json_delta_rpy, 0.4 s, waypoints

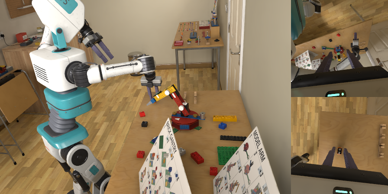R 572 -128 835, 21 14 -97, 56 -83 0, 36. L 323 -39 1163, 26 -53 -80, 89 46 -1, 60. Base. Camera -475 -1376 1607, 56 72 -42, 75 -65 -10

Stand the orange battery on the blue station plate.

{"right": {"position": {"x": 0.1, "y": 0.0, "z": -0.2}, "grip": 0.00}, "left": {"position": {"x": 0.3, "y": -0.3, "z": -0.2}}, "base": {"forward": 0.0, "left": -0.1, "turn_left": 0.0}}
